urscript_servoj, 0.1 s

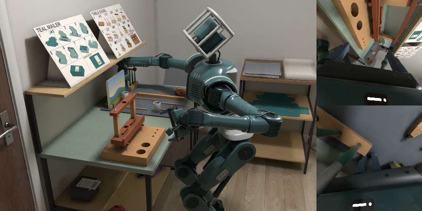R joints 80 60 -77 53 -101 96 149, 496 -556 24, -11 -6 -99, -40 92 -1, 14. L joints 99 119 -90 122 -37 66 -154, 309 357 179, 44 -75 -49, 24 -43 87, 110. Torso joints 279. Base. Camera 445 1655 835, -7 -92 -39, -100 9 -3
servoj([1.4003, 1.0390, -1.3407, 0.9234, -1.7595, 1.6818, 2.6008]) # right
rq_move(223) # right
servoj([1.7212, 2.0726, -1.5632, 2.1320, -0.6507, 1.1540, -2.6921]) # left
rq_move(0) # left
set_torso([0.279])
set_base([0.000, 0.000, 0.0000])

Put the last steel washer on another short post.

servoj([1.4035, 1.0789, -1.3380, 1.0012, -1.7868, 1.6385, 2.5893]) # right
rq_move(255) # right
servoj([1.7214, 2.0726, -1.5638, 2.1320, -0.6508, 1.1533, -2.6932]) # left
set_base([0.000, 0.000, -0.0002])
